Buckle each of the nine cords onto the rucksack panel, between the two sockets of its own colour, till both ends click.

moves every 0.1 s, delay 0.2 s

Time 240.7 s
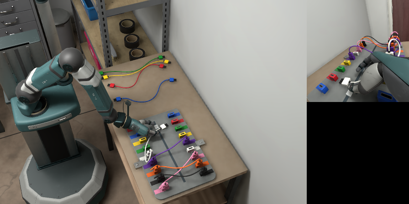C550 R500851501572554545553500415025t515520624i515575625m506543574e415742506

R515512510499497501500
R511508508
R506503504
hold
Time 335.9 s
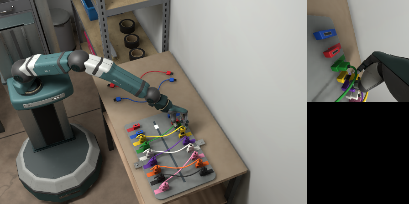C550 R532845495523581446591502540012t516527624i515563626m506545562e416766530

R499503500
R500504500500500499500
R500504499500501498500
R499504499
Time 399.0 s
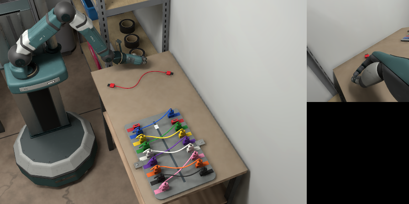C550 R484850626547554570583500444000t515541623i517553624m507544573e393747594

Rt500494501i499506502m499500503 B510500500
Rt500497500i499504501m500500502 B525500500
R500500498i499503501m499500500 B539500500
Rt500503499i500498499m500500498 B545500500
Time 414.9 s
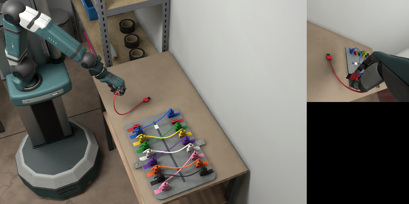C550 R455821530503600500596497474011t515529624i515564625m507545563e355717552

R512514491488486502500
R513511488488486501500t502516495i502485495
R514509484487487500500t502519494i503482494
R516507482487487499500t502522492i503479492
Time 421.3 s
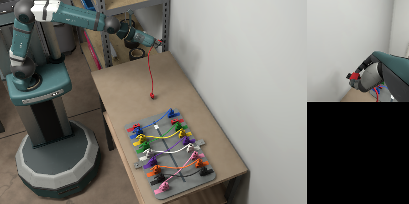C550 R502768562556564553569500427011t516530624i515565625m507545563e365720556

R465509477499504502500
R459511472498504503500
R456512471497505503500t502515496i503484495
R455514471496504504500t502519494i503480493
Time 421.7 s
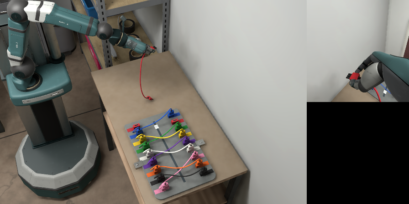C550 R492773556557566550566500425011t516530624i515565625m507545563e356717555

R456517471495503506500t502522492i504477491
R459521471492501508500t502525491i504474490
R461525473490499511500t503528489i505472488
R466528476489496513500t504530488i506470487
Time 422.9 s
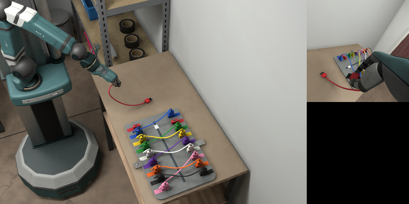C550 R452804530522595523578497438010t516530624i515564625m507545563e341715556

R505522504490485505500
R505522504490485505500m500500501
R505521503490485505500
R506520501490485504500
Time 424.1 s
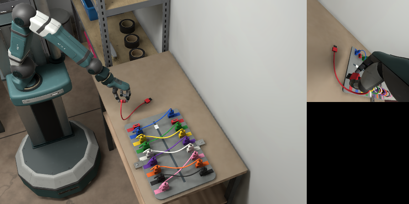C550 R460829526503598478600498503011t516529624i515565625m507545563e365720550

R515507481486487499500t502524492i504476491
R516507481485487499500t503527490i505473489
R516508481485488499500t503530488i505471487
R514514483487489500500t504531488
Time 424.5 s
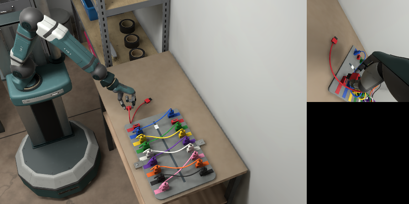C550 R468832517509591459597500522011t515529624i515564625m507545563e372723547

R511520485488491500500
R508522490492494500500t503530488
R503520496t502522492i502477491m500500499
R500514500t502515496i500485495
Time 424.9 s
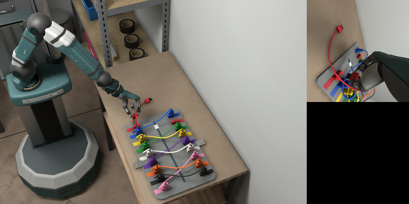C550 R474837509517581444592506538010t516530624i517564625m507545563e380728543

Rt502513496i500487496
hold
Rt502514496
hold
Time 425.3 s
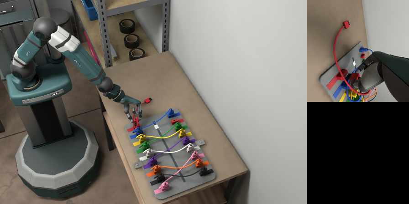C550 R475843508519580443592507539011t516529624i515564625m507545562e385731542

R499500500499500499500
R499501500
R499501500499500498500
R499502501499499498500
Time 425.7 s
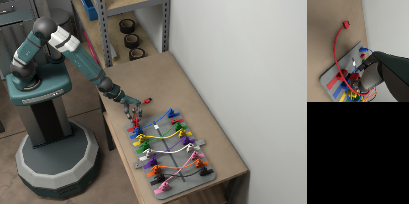C550 R475843508519579442592507540011t516529624i515565625m507545562e384731542

R499501501499499498500
R499501501499500498500
R499502500
R499503500
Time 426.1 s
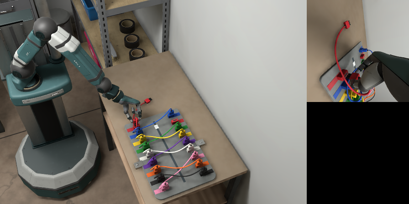C550 R475844508522578441591505540011t516529624i515564625m507545562e385731542

R500503500
R500503500
R500503500
R500503500
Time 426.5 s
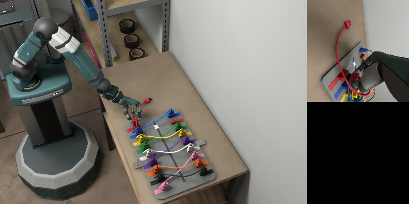C550 R475845508523578441592504540011t516529624i515564625m507545562e385732542

R500503500500500499500
R500503500
R499504500500500498500
R499504500
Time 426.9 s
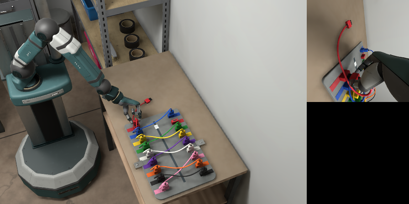C550 R475846508523577441592503540011t516529624i515564625m507545562e386732541

R500504499500500499500t501516495i503484495m500500501
R500503499t502519494i504481494
Rt502523492i504478492
Rt503526491i504475490
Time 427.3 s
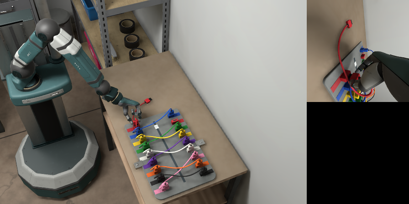C550 R475847508525576440592501540011t515529624i515565625m507545562e387733541

Rt504530488i504470487
R500504500i504470486
R500506499500500500500
R500508499500501499500
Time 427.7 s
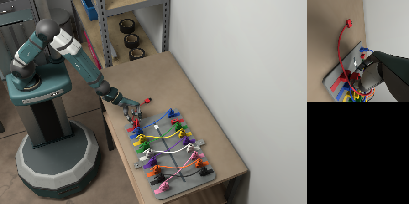C550 R475847508525576440592501540010t515530624i517565625m507545563e387733541

R499510499500501499500
R499511499500501498500
R499511500500501498500
R499513500500501498500
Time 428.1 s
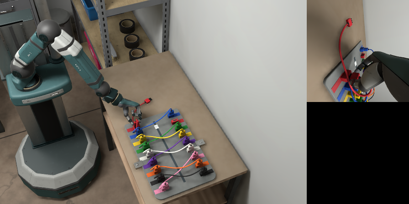C550 R475848508526576440592499539010t515531624i517565625m507545563e388734540

R499515500
R500516499501501500500
R500517499501501500500
hold
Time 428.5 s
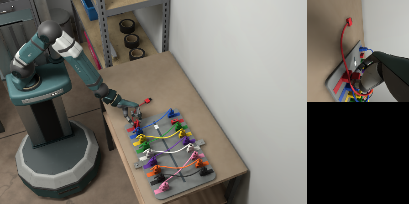C550 R475849508529574440592495538009t512532623i517566625m507545563e389735540

R501516499
Rt506529488i504468486
hold
hold
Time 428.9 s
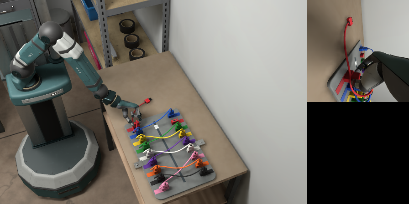C550 R475850508530574440593493537009t512532623i517566625m507545563e390736540

R502509499t507523492i505473490m500499501
R502504500t505507498i502489497m500499505
R502502500t504492501i499504500m499498508
R501503501500499501500t502488501i497508500m499500506
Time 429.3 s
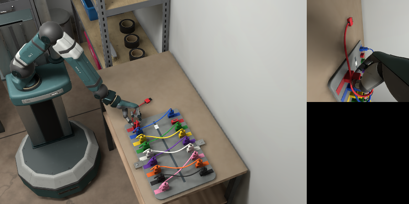C550 R475851508530574440593493537009t511532623i516566625m507545563e390736540

R501501500t502487501i498509500m499500506
R500498500t501492501m500500505
R497491504t500497500i499502500
R495485509500499500500t500501500
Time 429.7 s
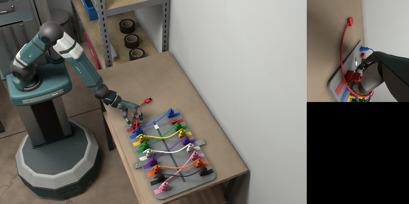C550 R475851508529574440592494538022t515522624i516572625m506544571e390736540

R494482513503501499500t500501500i500499500
R494482515508504497500
R497487514512507496500
R500493512514508495500
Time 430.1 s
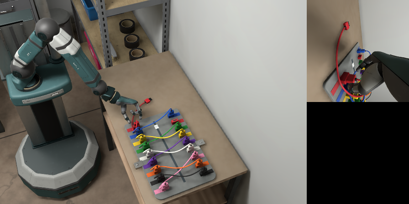C550 R473845511530575442592493538025t515519624i515575625m506543574e385732542

R501499510515509495500
R502501509515509495500
R502501509515509494500
R502501508515509494500
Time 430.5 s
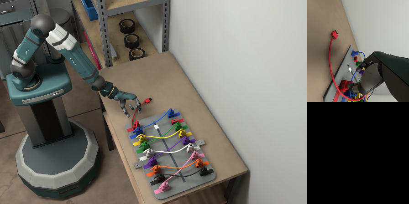C550 R473842517529584454595480524025t515519624i515575625m506543574e382729544

R502502508515509495500
R502502508515509495500
R502502508515509495500
R502502508515509495500
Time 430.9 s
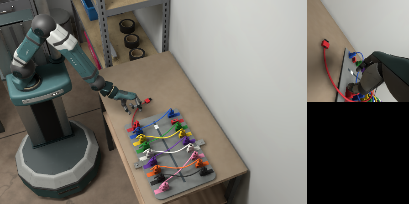C550 R474843521531590469595469505025t515519624i515575625m506543574e383729545

R501502508515509495500
R501502508515508495500
R501502508515508495500
R501502508515508495500
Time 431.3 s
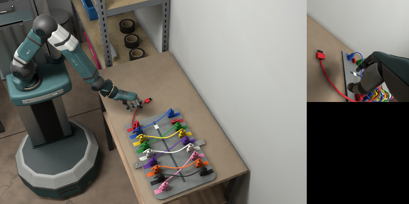C550 R475843525535593486591463484025t515519624i515575625m506543574e384730545

R501503508515508495500
R502503508515508495500
R502503508516508495500
R501503508516508495500
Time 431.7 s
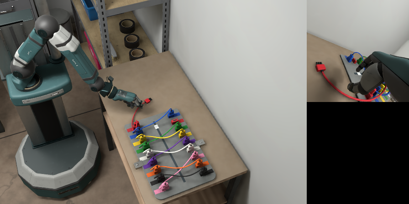C550 R476844529542591502585462464025t515519624i515575625m506543574e386731545

R501503508516508495500
R501503508516508495500
R501504508516507496500
R501504508515507496500
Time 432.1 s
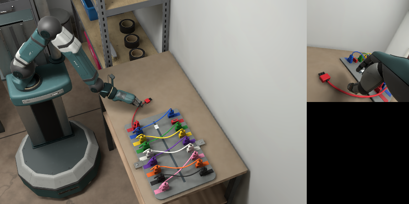C550 R477845534549585518577467445025t515519624i515575625m506543574e388733546

R501505509516507495500
R501506509516507495500
R501507508516507496500
R501507508516507496500
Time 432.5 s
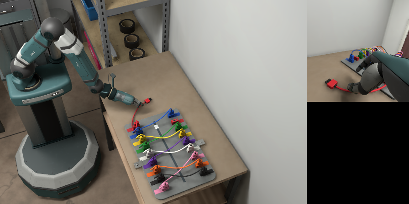C550 R477847538558576531568477430025t515519624i515575625m506543574e391735546

R501508509515506496500
R501508508514506496500
R501507506512505497500
R500504504509503498500
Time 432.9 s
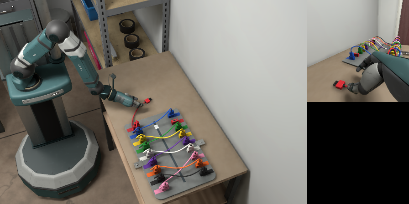C550 R478850542566563541559491420025t515519624i515575625m506543574e395739547

R500502503
hold
R500500500501500500500
hold
